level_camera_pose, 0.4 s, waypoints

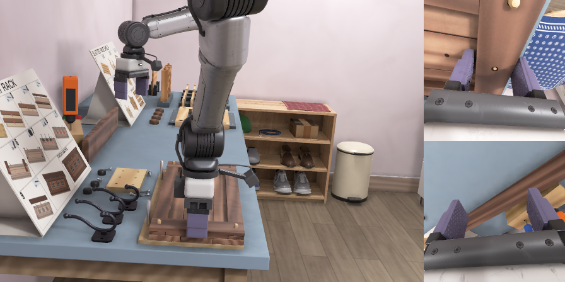R -221 283 1588, -1 100 0, -48 -1 -87, 88. L -2 426 979, 0 100 0, -1 0 -100, 56. Base. Camera 462, 2 25 97, 100 -6 0
R445571647499600500452499413088 L499606495500600500499500400056 B500500500

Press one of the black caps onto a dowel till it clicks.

R436572650499600491489491401088 L499595495
